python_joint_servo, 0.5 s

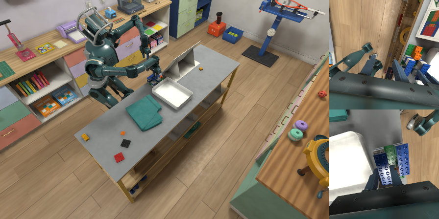R joints 98 11 -107 78 -78 76 13, 502 -15 897, 0 1 -100, -78 63 1, 31. L joints 110 46 -103 119 103 -85 121, 385 164 973, 0 -1 -100, 78 -63 0, 48. Torso joints 356. Base. Camera 677 -1327 2114, -4 60 -80, 100 7 1
right.servo_j([1.718, 0.197, -1.875, 1.356, -1.359, 1.333, 0.220])
right.gripper.move(0.031)
left.servo_j([1.916, 0.808, -1.799, 2.071, 1.797, -1.476, 2.117])
left.gripper.move(0.048)
torso.move(0.356)
base.move(0.000, 0.000, 0.000)

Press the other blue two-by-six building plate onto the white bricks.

right.servo_j([1.716, 0.205, -1.879, 1.363, -1.370, 1.320, 0.222])
right.gripper.move(0.022)
